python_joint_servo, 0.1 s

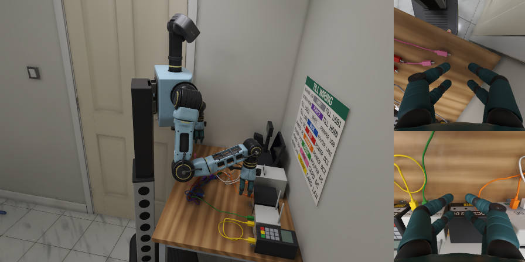R joints -11 15 8 121 16 -111 -66, 340 -317 104, 0 -1 -100, 39 92 -1, 20, tips 19 -18 131, 19 18 131, -19 18 131, -19 -18 131. L joints -31 31 -9 139 21 -100 -61, 244 234 98, 0 0 -100, 0 100 0, 31, tips 18 23 131, 19 -24 131, -19 -23 131, -19 23 131. Torso joints 870. Base. Camera -114 -1136 798, 22 88 -41, 97 -22 6
right.servo_j([-0.197, 0.258, 0.144, 2.109, 0.287, -1.931, -1.157])
right.gripper.move(0.020)
right.move_thumb(0.019, -0.018, 0.131)
right.move_index(0.019, 0.018, 0.131)
right.move_middle(-0.019, 0.018, 0.131)
right.move_ring(-0.019, -0.018, 0.131)
left.servo_j([-0.540, 0.532, -0.160, 2.431, 0.359, -1.752, -1.067])
left.gripper.move(0.031)
left.move_thumb(0.018, 0.023, 0.131)
left.move_index(0.019, -0.024, 0.131)
left.move_middle(-0.019, -0.023, 0.131)
left.move_ring(-0.019, 0.023, 0.131)
torso.move(0.870)
base.move(0.000, 0.000, 0.000)

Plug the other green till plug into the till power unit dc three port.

right.servo_j([-0.074, 0.175, -0.053, 2.092, 0.181, -1.996, -1.030])
right.move_thumb(0.019, -0.017, 0.131)
right.move_index(0.019, 0.019, 0.131)
right.move_middle(-0.019, 0.019, 0.132)
right.move_ring(-0.019, -0.018, 0.132)
left.servo_j([-0.541, 0.532, -0.158, 2.431, 0.361, -1.751, -1.068])
left.gripper.move(0.030)
left.move_middle(-0.019, -0.023, 0.132)
left.move_ring(-0.019, 0.024, 0.131)
